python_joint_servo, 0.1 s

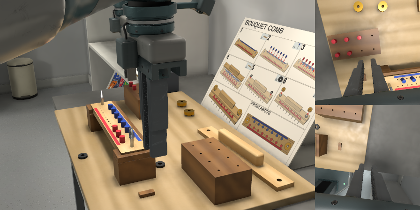R joints 138 72 -122 120 -72 96 -135, 453 -430 184, 0 0 -100, -2 -100 0, 18. L joints 122 23 -119 102 -63 70 -114, 579 90 138, 0 -1 -100, -2 -100 1, 18. Torso joints 622. Camera 273 -921 441, 33 88 -35, 93 -37 -3
right.servo_j([2.406, 1.265, -2.131, 2.087, -1.251, 1.669, -2.356])
right.gripper.move(0.018)
left.servo_j([2.126, 0.398, -2.082, 1.785, -1.103, 1.220, -1.988])
left.gripper.move(0.018)
torso.move(0.622)

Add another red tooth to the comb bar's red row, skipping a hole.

right.servo_j([2.406, 1.266, -2.132, 2.087, -1.253, 1.669, -2.357])
left.servo_j([2.079, 0.467, -2.131, 1.765, -1.164, 1.203, -2.065])
